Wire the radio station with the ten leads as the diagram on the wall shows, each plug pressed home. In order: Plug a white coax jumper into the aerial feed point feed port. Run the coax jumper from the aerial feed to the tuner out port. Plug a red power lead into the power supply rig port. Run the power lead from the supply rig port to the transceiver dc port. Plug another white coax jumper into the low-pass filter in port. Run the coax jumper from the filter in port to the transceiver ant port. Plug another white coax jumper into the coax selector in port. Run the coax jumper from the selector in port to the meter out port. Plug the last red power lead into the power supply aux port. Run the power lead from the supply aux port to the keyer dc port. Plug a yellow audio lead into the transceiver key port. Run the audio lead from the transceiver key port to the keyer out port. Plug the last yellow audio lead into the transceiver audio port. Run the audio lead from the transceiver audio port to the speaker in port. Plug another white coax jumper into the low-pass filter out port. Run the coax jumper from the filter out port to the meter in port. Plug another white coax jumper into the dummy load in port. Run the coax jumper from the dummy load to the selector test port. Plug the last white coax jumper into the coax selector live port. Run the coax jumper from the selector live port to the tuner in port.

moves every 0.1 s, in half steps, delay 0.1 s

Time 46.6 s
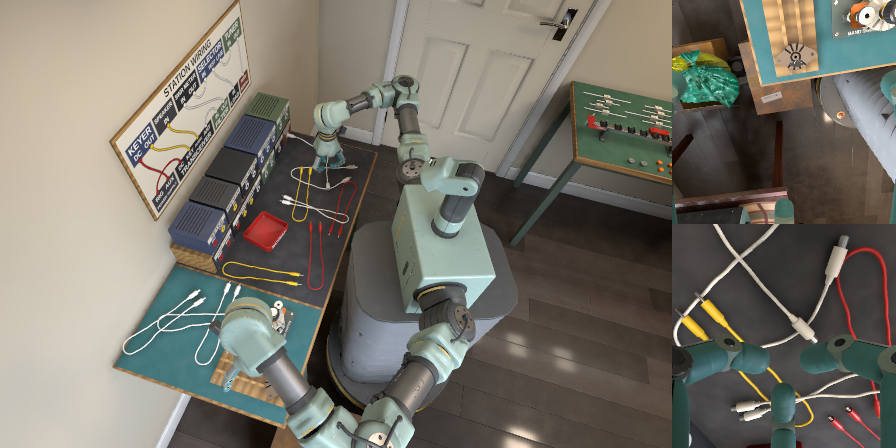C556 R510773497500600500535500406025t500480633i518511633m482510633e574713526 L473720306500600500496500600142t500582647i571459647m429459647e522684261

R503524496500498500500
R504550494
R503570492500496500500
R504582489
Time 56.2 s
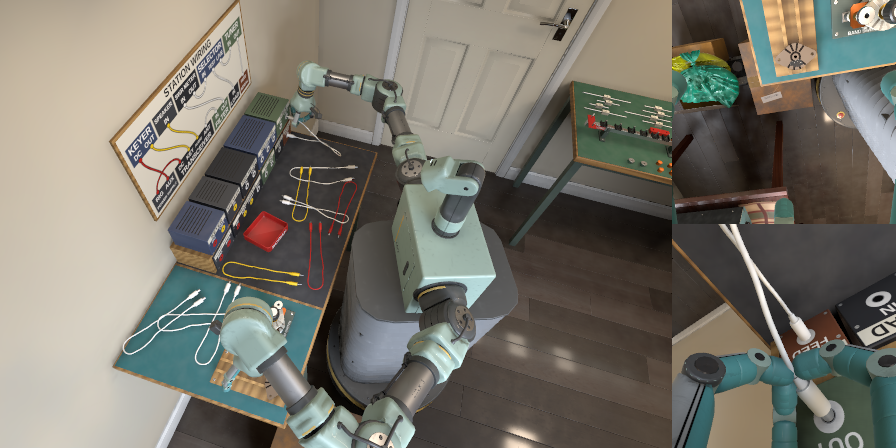C556 R483772553481598507403482482001t500500632i512509632m491506630e561717526 L474720307500600500496500600142t500582647i571459647m429459647e522684261

R496480495502500504500
R497482495503500510500
R498484496506500517500
R498490496508500525500
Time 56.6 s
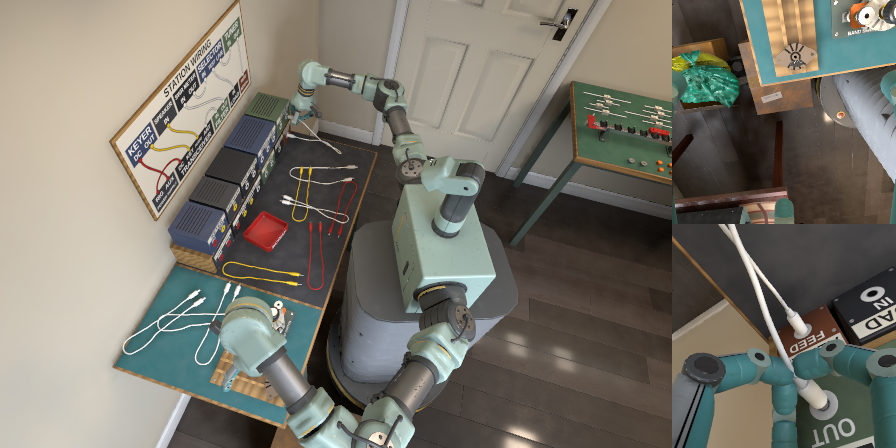C556 R483769553475596509404477481001t500500632i512509632m491505630e563716526 L474720307500600500496500600142t500582647i571459647m429459647e522684261

R499492498511500532500
R498494496511498537500
R496494497510498535500e558486501
R495494498508498525500
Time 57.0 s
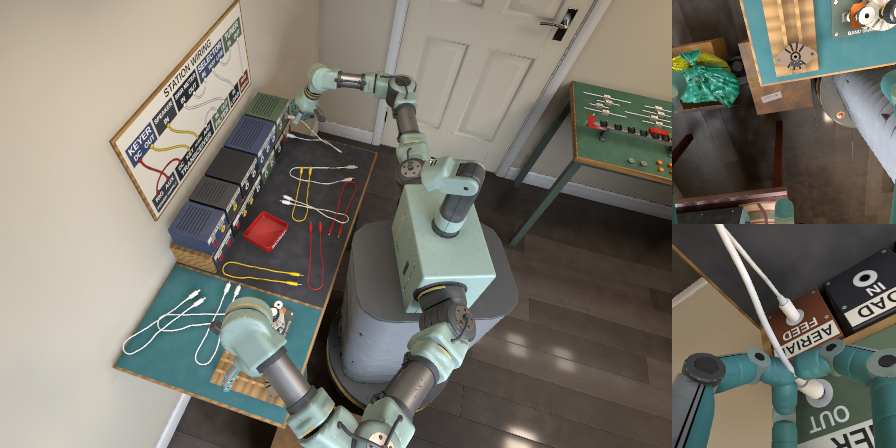C556 R482769553457589515411461478001t500500632i512509632m491506630e574712526 L474720306500600500496500600142t500582647i571459647m429459647e522684261

R491494500504498518500
R489494501
R491496500500500504500
R491494500
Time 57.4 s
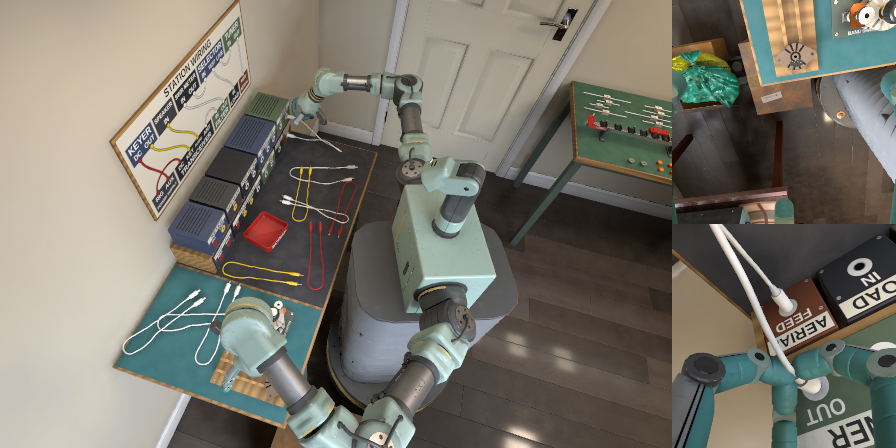C556 R481769554453587516413457477001t500500632i512509632m491505630e577712526 L474720307500600500496500600142t500582647i571459647m429459647e522684261

hold
hold
hold
hold
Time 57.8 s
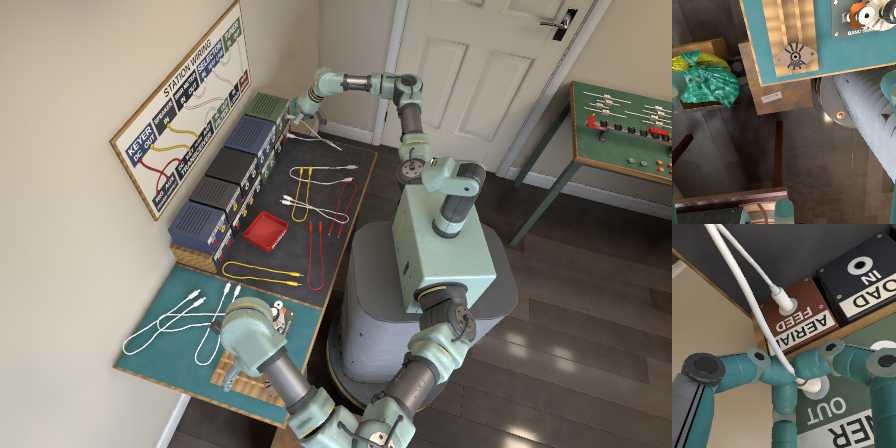C556 R481769554453587516413457477001t500500632i512509632m491505630e577712526 L474720307500600500496500600142t500582647i571459647m429459647e522684261

Rt500519483i474483476m519488480
R492494497t500521480i472482471m522487476
R489494496499500503500
Ri472482471m522487475
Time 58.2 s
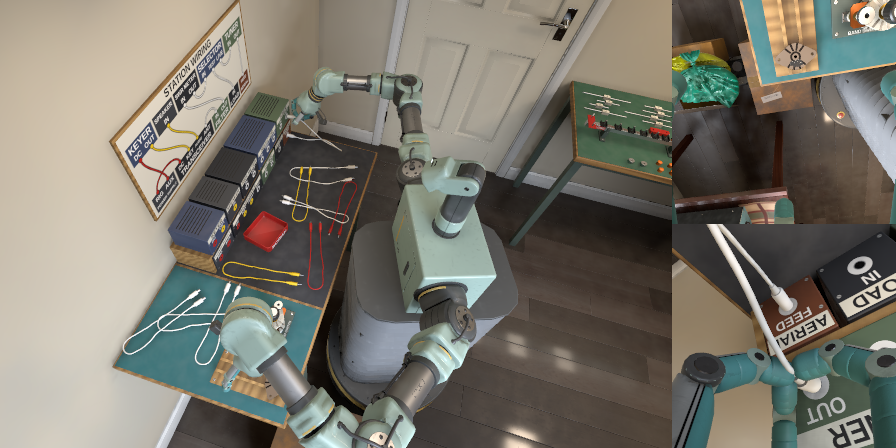C556 R481769554453587516413457477000t500500631i511508631m491505630e577712526 L474720307500600500496500600142t500582647i571459647m429459647e522684261

R487494495t500521480
R483494497
R479494499
R478494500
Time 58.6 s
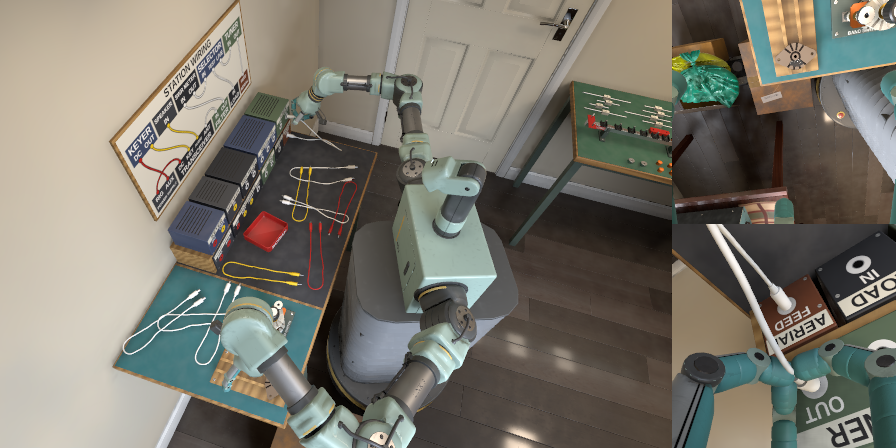C556 R481768554453587516413457477000t500499631i511508631m492505630e576712526 L474720306500600500496500600142t500582647i571459647m429459647e522684261

R476496501
R474496502
R472496502m522488476
R468496502
